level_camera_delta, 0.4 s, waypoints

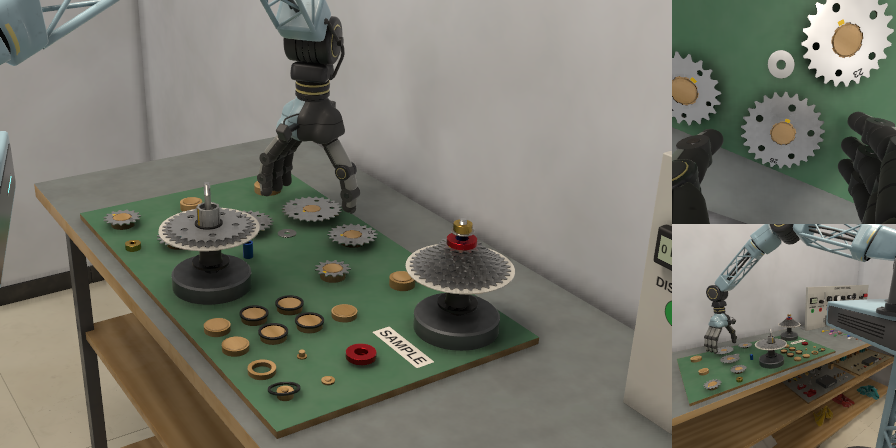R -39 675 1603, -2 100 0, -83 -2 55, 134, tips 0 -81 176, 30 78 178, 0 77 179, -30 78 179. Camera 740, 0 42 91, 100 -1 0

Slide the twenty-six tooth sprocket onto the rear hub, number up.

R501525499501500500485t500509500i500490500m500492500r500491500
